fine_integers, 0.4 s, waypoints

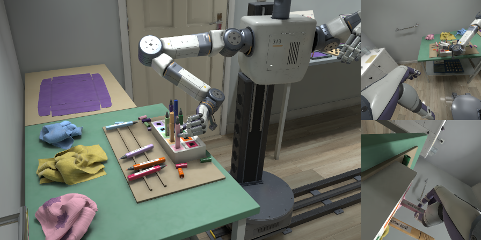R 399 -510 915, 20 -96 -18, 98 21 1, 4, tips 15 33 125, 16 59 126, 7 45 65, -10 41 58, -22 42 52. L 400 79 1164, -31 -16 -94, -60 80 6, 96, tips 15 12 123, 21 -106 124, 4 -106 125, -13 -107 122, -28 -104 102. Base. Camera 1357 -707 1456, -87 18 -45, 20 98 0
39916,-51040,91457,11788,14389,-9659,426,1510,3269,12467,1558,5912,12588,678,4478,6457,-1002,4146,5764,-2188,4163,5219,40039,7917,116381,9006,-26415,812,9600,1503,1198,12309,2109,-10565,12424,401,-10618,12530,-1254,-10691,12154,-2814,-10436,10223,0,0,0

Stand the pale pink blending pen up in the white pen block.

39932,-51121,89679,11794,14381,-9658,0,1596,4100,12262,1649,5096,12387,672,4486,6504,-1044,4096,5841,-2156,4165,5205,40070,7892,116377,9006,-26413,807,9600,1501,1197,12309,2110,-10565,12424,401,-10618,12530,-1255,-10691,12154,-2815,-10436,10223,1,-2,2
